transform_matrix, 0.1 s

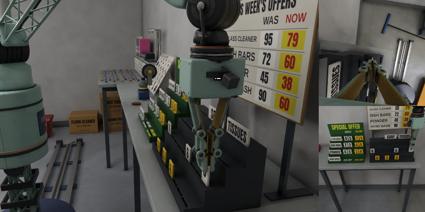R 659 -774 960, 0 0 -100, -100 1 0, 4. Camera 430 -1290 1245, 21 94 -26, 98 -22 0
matrix: -0.010 -1.000 0.001 0.659 -1.000 0.010 -0.003 -0.774 0.003 -0.001 -1.000 0.960; gripper: 0.004

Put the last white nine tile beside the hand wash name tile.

matrix: -0.010 -1.000 -0.002 0.659 -1.000 0.010 -0.002 -0.771 0.002 0.002 -1.000 0.996; gripper: 0.000
